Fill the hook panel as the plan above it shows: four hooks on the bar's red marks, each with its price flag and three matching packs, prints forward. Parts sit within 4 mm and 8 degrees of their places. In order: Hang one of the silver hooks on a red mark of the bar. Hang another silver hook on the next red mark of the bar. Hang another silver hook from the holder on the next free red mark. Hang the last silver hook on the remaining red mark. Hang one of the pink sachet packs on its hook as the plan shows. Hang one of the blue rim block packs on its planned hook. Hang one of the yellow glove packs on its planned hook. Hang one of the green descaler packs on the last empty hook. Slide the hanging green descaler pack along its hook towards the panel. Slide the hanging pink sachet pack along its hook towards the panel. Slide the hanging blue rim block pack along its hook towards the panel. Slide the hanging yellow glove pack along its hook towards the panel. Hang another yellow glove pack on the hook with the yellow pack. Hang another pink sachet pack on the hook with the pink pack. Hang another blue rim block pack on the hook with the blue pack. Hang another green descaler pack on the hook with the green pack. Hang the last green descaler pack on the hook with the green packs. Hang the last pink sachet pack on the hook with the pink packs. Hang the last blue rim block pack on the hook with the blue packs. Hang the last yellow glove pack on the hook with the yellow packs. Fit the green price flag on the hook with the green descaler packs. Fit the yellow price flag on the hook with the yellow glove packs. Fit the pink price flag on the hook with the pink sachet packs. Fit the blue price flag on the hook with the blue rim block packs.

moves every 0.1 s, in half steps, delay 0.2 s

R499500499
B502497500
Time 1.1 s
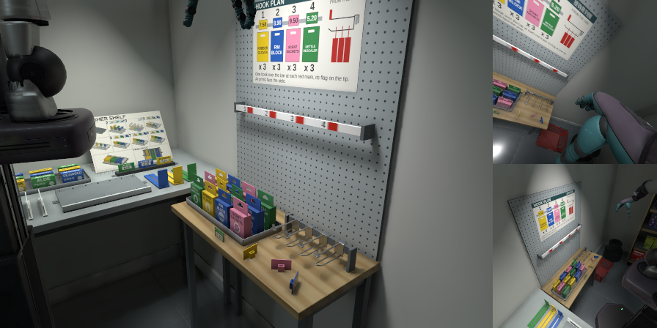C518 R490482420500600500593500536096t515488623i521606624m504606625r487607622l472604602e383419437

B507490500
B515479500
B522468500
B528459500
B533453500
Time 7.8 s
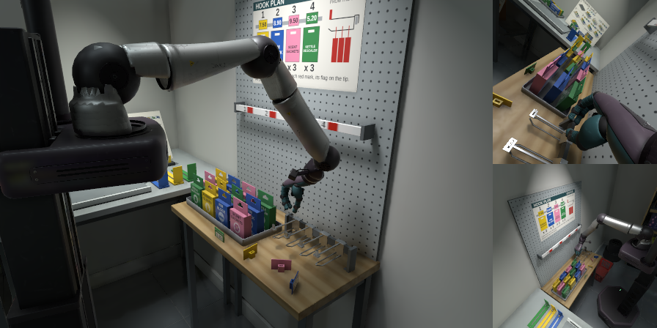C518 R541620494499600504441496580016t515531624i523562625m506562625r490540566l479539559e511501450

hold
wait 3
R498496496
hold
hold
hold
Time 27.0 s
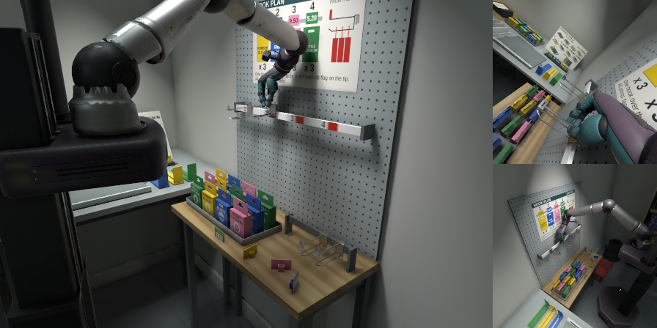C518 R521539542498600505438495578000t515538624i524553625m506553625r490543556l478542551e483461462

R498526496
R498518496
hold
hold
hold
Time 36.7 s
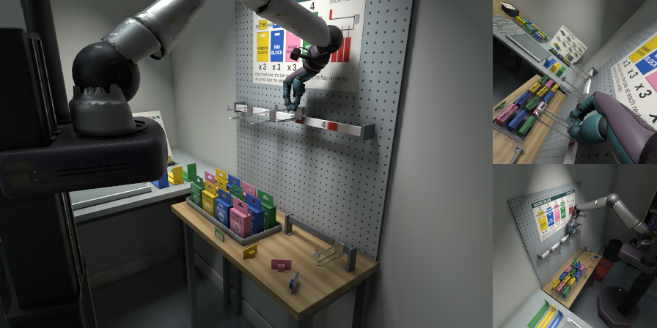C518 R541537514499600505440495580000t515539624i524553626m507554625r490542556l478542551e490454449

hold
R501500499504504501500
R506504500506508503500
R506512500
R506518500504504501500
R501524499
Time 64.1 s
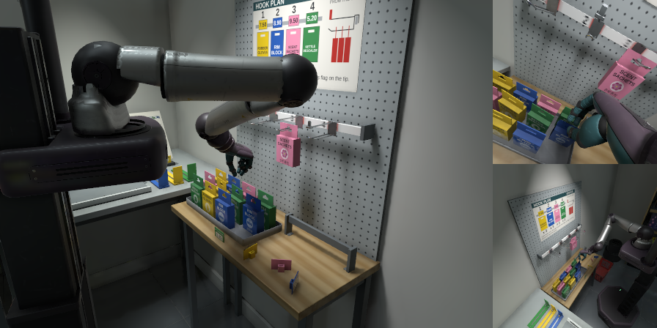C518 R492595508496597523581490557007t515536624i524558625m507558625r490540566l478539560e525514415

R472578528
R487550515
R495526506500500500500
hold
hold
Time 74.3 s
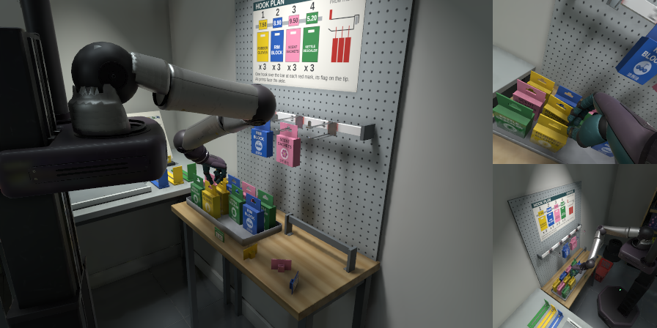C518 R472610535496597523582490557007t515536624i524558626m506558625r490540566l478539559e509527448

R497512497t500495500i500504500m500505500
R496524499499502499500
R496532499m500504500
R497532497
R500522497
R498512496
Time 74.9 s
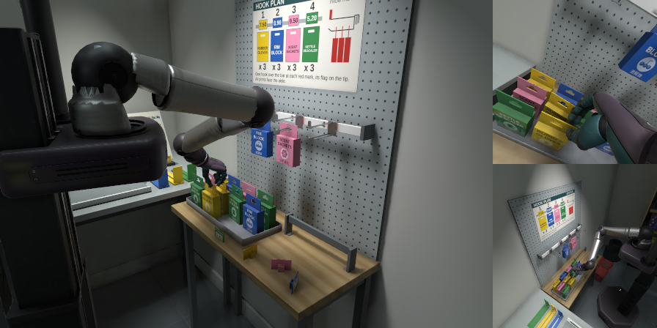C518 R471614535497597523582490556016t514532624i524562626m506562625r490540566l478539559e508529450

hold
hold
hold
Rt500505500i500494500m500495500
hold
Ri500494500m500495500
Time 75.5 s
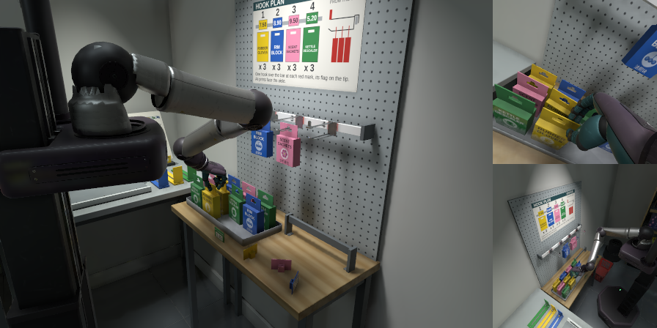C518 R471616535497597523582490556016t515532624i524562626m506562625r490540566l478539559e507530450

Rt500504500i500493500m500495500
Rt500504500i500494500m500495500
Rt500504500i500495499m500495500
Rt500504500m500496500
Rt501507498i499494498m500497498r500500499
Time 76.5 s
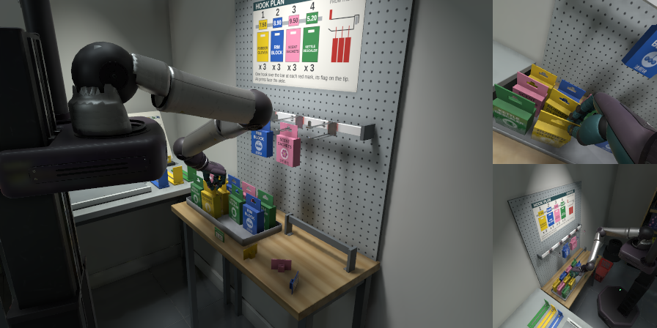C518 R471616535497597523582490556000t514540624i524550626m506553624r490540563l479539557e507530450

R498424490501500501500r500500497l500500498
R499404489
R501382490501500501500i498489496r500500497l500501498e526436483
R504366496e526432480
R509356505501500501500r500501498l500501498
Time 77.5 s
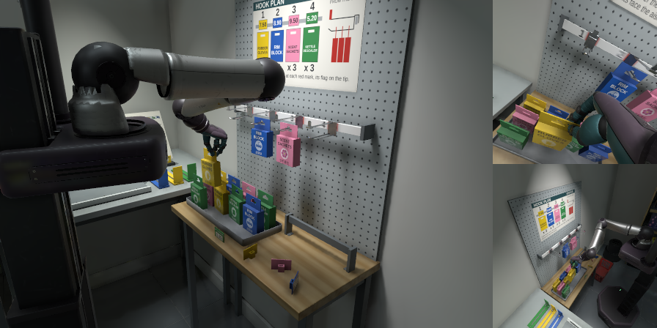C518 R473579536495597524582490556000t514540624i524550626m506552625r491541558l479541552e514509445

R541390547r500501499e500454494
R542414549
R545440546
R543462539503498500500
R531480525
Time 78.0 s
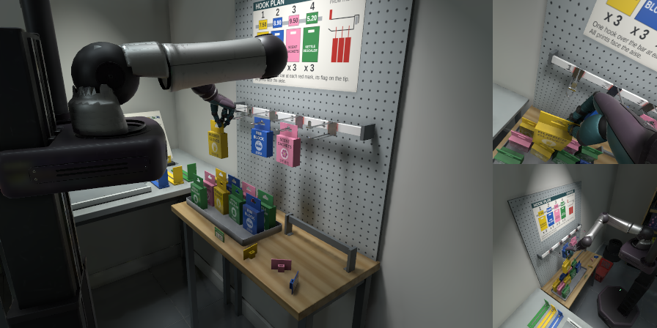C518 R481554546494596526583491555000t514540624i524550626m506552625r490542556l478542551e515496444

R518490513503500500500
hold
R501496499
hold
hold
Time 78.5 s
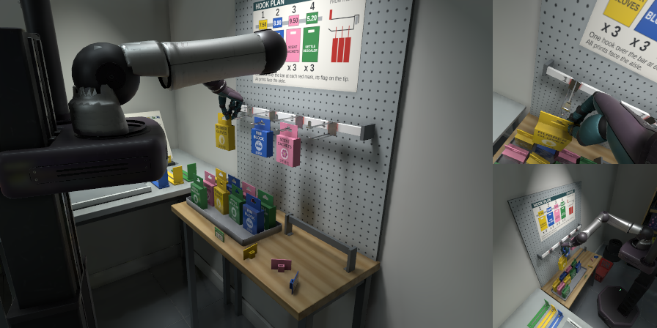C518 R486551551494596526582490556000t514540624i524550626m506552625r490542556l478542551e514496444

R504498498501504501500
R507498501500508503500
R510498504500510503500
R513498506500510503500
R518500510500508503500
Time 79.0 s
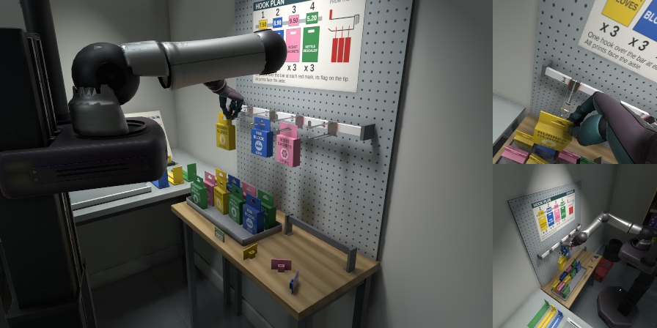C518 R487551551494596527584491554000t514540624i524550626m506552625r490542556l478542551e514496444

R523500513e499510504
R526502516e499510504
R528502517e499510504
R528502517e499512504
R527500518
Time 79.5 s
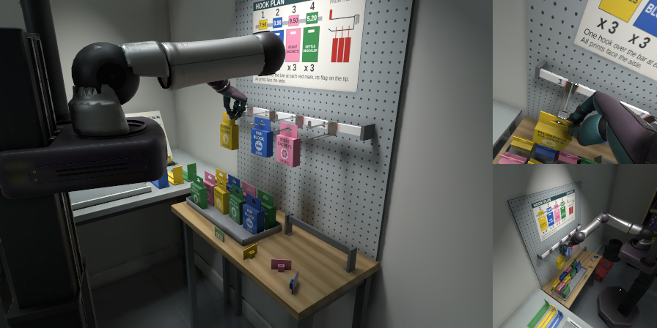C518 R491551554493596527586492550000t514540624i524550626m506552625r490542556l478542551e514497445

R527498518
R527496518
R527496518
R525498517
R521500513
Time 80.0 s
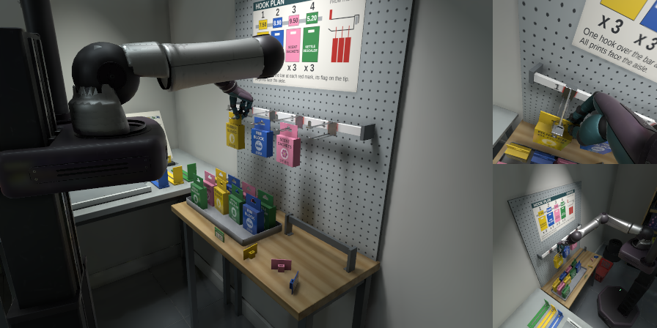C518 R497551558493596527586492550000t514540624i524550626m506552625r490542556l478542551e513498447

R515502508
R509502502
hold
hold
hold
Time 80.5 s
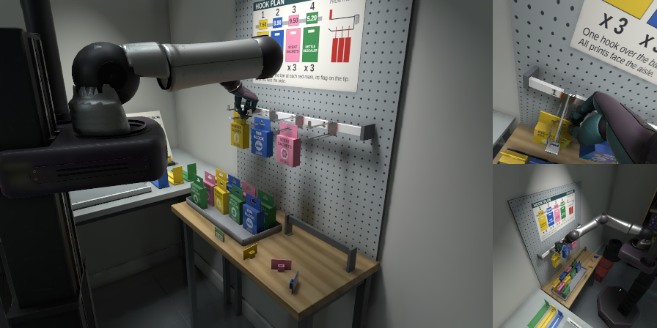C518 R501552561493596527586492550000t514540624i524550626m506552625r490542556l478542551e513498447

Rt503515495i498492497m499493497
Rt501505498i499497499m500498499
Rt500499500i500501500m500501500
Rt500497500i500503500m500503500
Rt500497500i500504500m500504500
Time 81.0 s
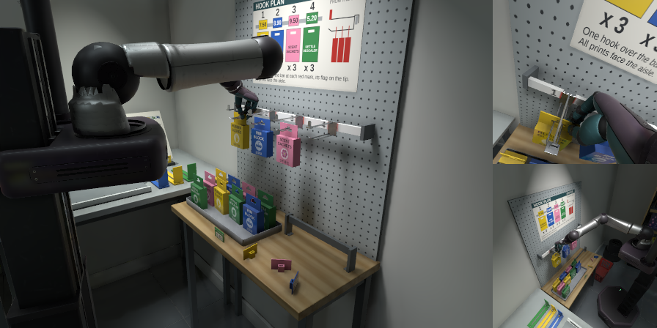C518 R501552561493596527586492550000t514539624i524551626m506553625r490542556l478542551e513499447

hold
Rt500499500i499505500r500499501l500499501
Rt501501500i500504500m500501500r500497503l500498504
R497496497t501501500m500501500r500498506l500499503
R498478496l501498504
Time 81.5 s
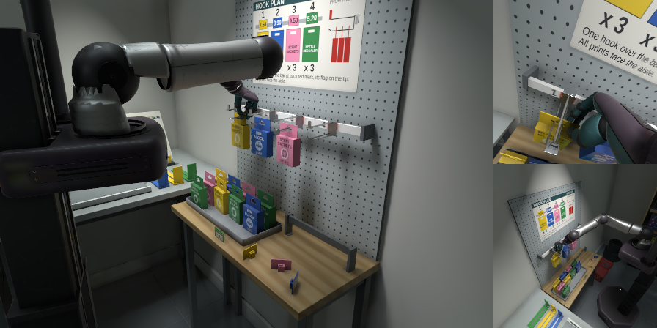C518 R501552561493596527586492550006t514536624i523556626m506557625r490542557l478541552e513499447

R498458493r500500503l501498503
R493444483r500500502l501499503
R483448468499498499500r500500502e508478483
R463476448t500499500r500500502l500500502
R444512431497496497500r500500502
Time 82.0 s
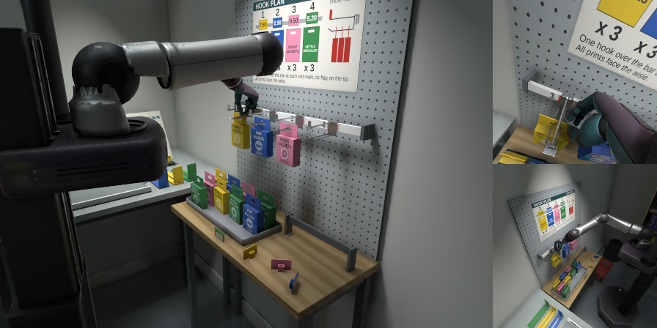C518 R500546560493596527586492550007t515536624i524558626m506558625r490540563l479538557e513495446

R431552425r500500502
R421584426498496496500l500501501e511530488
R417606442e502548507
R414616461499496499500e493560523
R414622482499496499500e480564544
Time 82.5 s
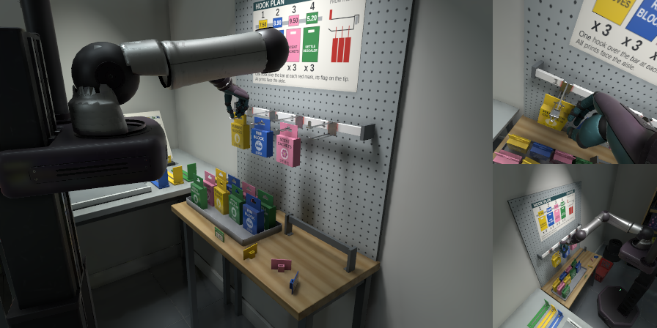C518 R489553547495596526585491552007t515536624i524558626m506558625r490540566l478539559e516497442

R414626501499496499500
R413626516497496497500
R414626527e443572575
R416624534499496499500e435580573
R420624538500496497500e430580569
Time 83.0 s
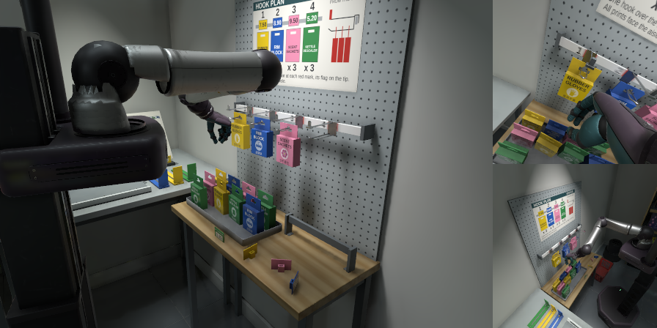C518 R474575545495597525584490554008t515536624i524558626m506558625r490540566l478539560e511507450

R428620538500496497500e428574562
R440618534e428574554
R458602526500498497500e441560539
R474582517e455552524
R488552508e472532513
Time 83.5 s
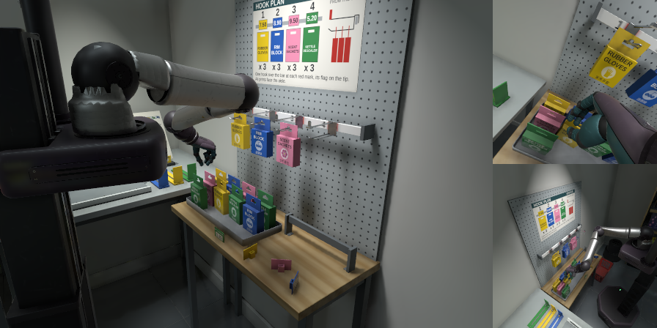C518 R458602554496597523582490556008t515536624i524558626m506558625r490540566l478539560e496525465

R495526503
hold
hold
hold
hold
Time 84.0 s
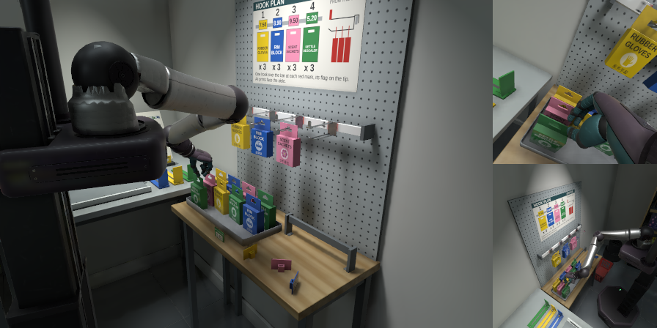C518 R456610556497597523582489556008t515536624i524558626m506558625r490540566l478539560e492529466

R499510499t500496500i500504499m500505500
R499524499499500501500
R499534499m500504500
R499534499
R500522497
hold
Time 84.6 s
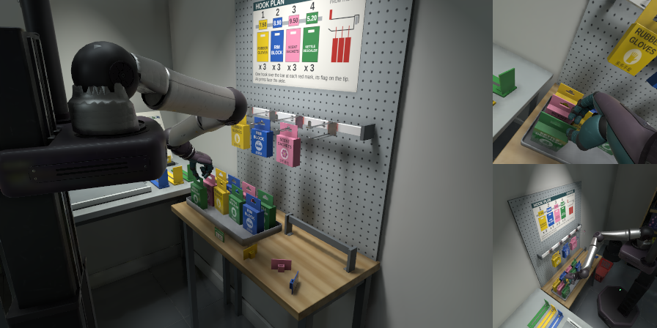C518 R456614556496597523582490556015t515532624i524562625m506562625r490540566l478539560e491531467

hold
hold
hold
Rt500504500i500497500m500495500
R497498497
Rt500504500i500497500m500495500
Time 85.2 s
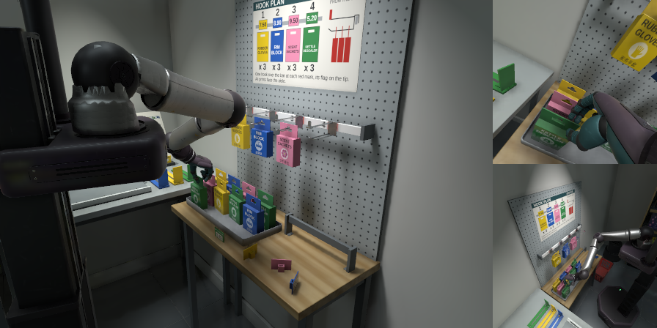C518 R456616556496597523582490556016t515532624i524562625m506562625r490540566l478539560e491531467

Rt500504500i500496500m500495500
Rm500495500
Rt500503500i500496500m500495500
Rt500504500i500496500m500496500
Rt500502500i500496500m500499500
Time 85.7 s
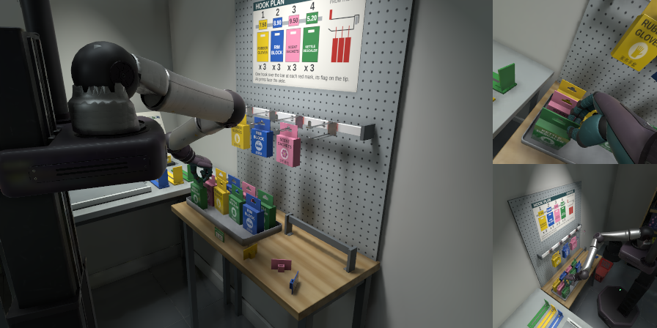C518 R456616556496597523582490556003t515538624i524557625m506554625r490540566l478539560e490532467

Rt500499500i500496500
Rt500504499i499499500m500496499
Rt501512496i499497498m499493497r500501498l501500498
Rt502520493i498494497m499490495r500500497
Rt502520492i498493497m499490494l501500497
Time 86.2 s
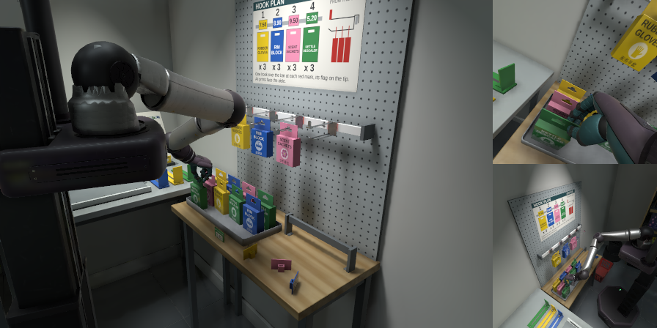C518 R456616556496597523582490556000t515538624i524553625m507552626r490540566l478539560e490531467

Ri498492496m499490494r500500497
Ri498491496r500500497l501500498
R500494497l500500498
R503480494r500500497l500500498
R507460490
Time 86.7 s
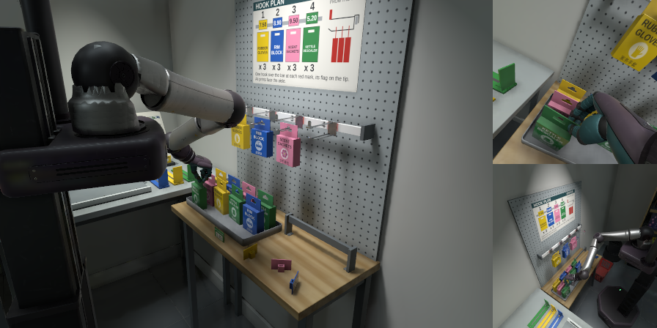C518 R456617556496597523582490556000t515541624i523553625m505552625r490540561l479539556e490532467

R513440479m500490495r500501497l500501498e533470484
R524422465e548458473
R537414444e564452455
R550410424r499501498l500501498e579444436
R561414405e586442419
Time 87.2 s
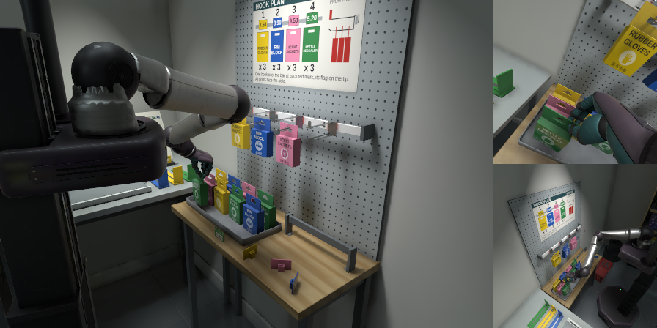C518 R458607553496597523582490556000t515541624i524553625m506552625r490541558l479540553e497525463

R569422393501500501500e587446403
R576428385r500502499l500501499e585446391
R580434384e580442381
R584438382e571442373
R584442382500500500500e563440363
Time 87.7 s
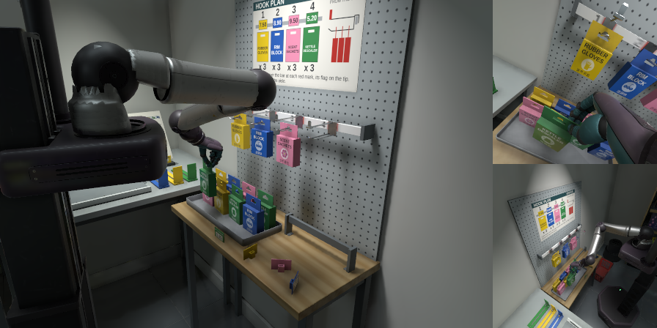C518 R470593536496597524582490556000t515541624i524553625m507552625r490542556l478541551e511517449

R585442381
R585444381501500501500e541436346
R585444381e529434338
R585446381e517436328
R585446381e502432324
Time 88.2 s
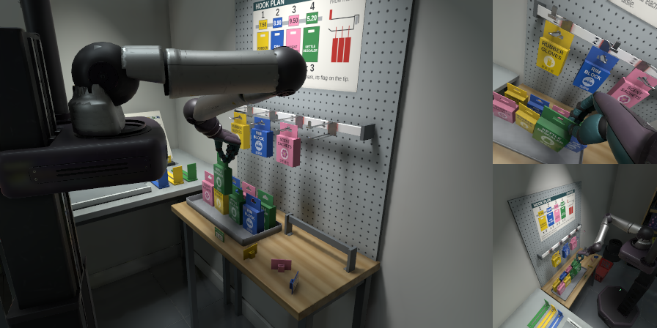C518 R489580512495597525582490556000t515541624i524553625m507552625r490543556l478542551e525502416

R585446381e483428327
R587446382501500501500e466422325
R586444383e449418329
R590444385e433414338
R591444386e418410354
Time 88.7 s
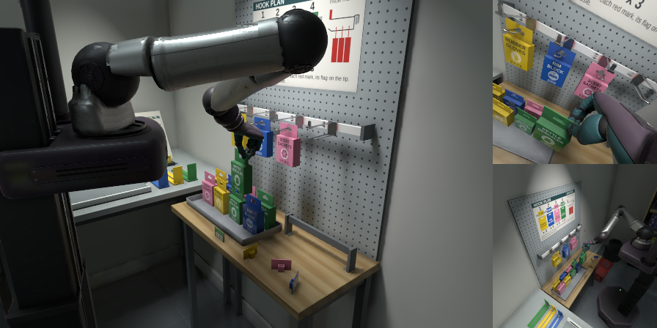C518 R506570489495597525582490556000t515541624i524553625m507552625r490543556l478542551e522488381

R593444390501500501500e407404376
R598442397e403398402
R601444414e409396440
R604448435501500501500e427398483
R601456465e452410521
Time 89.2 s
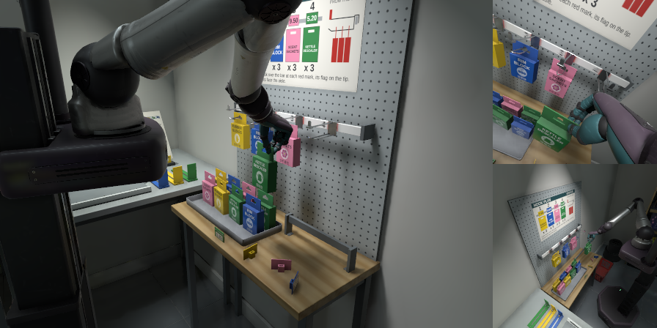C518 R525559468494596526582490556000t515541624i524553625m507552625r490543556l478542551e506469358

R596462492t500518493i498492497e476424548
R584470514
R571476526
R551482527
R529488518
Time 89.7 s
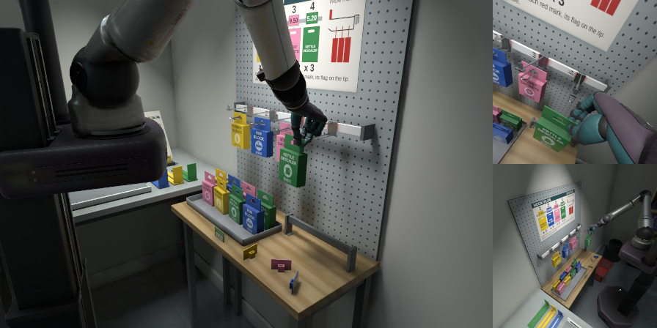C518 R544552463493596526582491556000t515541624i523553625m507552625r490543556l478542551e500454365

hold
hold
hold
hold
hold
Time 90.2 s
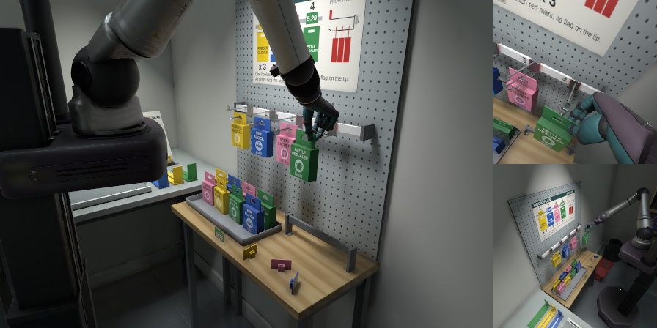C518 R549550466493596526582491556000t515541624i523553625m507552625r490543556l478542551e501452370

hold
hold
R497500500
hold
hold
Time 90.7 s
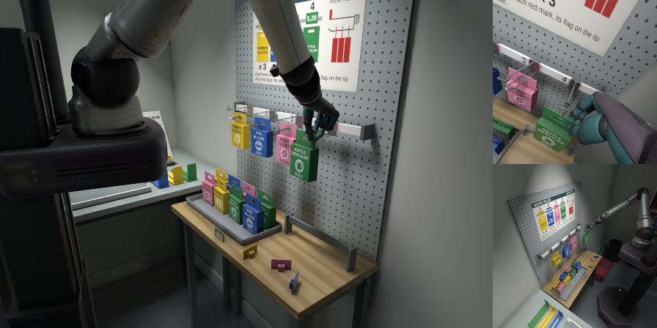C518 R549550466493596526582490556000t515541624i523553625m507552625r490543556l478542551e501452370

hold
R500498503503494500500e504506496
R504500504504488498500e507510495
R509500505503484497500e511518491
R512500508503484497500e515526486
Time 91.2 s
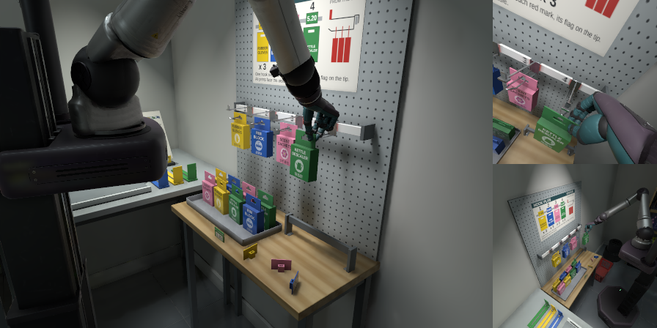C518 R550550467493596527581490558000t515541624i523553625m507552625r490543556l478542551e501453369

R516498512e518530489
R521500516e522532496
R524502519e524530503
R525504520e523528507
R527502521e523528507
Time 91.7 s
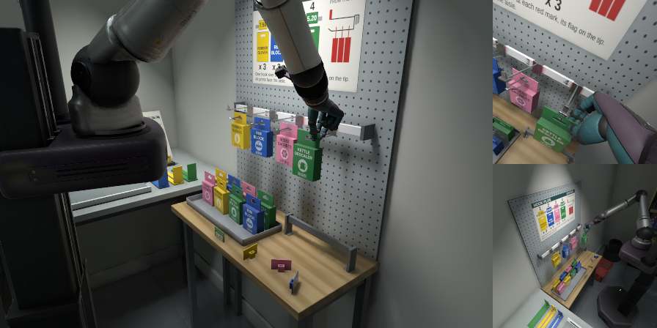C518 R553551469492596527577489563000t515541624i523553625m507552625r490543556l478542551e505458368

R525500520e522528509
R525498520e522526509
R527498518e520526510
R527498521e520526510
R525498520e519526512
